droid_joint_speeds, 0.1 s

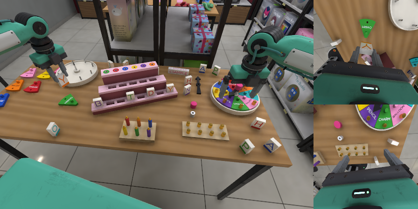R joints 95 32 -92 92 -86 90 -139, 627 -138 984, 0 -1 -100, 32 -95 0, 110. L joints 108 82 -106 94 92 -92 90, 513 590 984, -1 1 -100, 98 -20 -1, 37. Torso joints 605. Base. Camera 130 26 1394, 64 21 -74, 31 -95 0

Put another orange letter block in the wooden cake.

[0.00, 0.00, 0.00, 0.01, 0.00, -0.01, 0.00, 0.00, 0.07, -0.41, -0.04, 0.03, 0.15, 0.02, -0.04, 0.75, 0.004, 0.000, 0.000, 0.00]
